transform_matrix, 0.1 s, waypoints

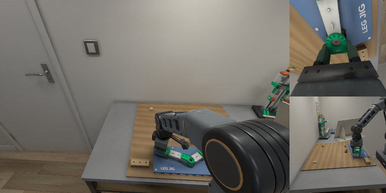R 411 116 58, 0 0 -100, -96 28 0, 47. Base. Camera 27 172 622, 82 6 -57, 7 -100 0
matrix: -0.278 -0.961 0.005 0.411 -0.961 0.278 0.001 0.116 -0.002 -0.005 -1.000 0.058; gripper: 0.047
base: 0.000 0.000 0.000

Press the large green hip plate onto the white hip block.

matrix: -0.291 -0.957 0.003 0.411 -0.957 0.291 -0.005 0.117 0.004 -0.005 -1.000 0.058; gripper: 0.037
base: 0.000 0.000 0.001
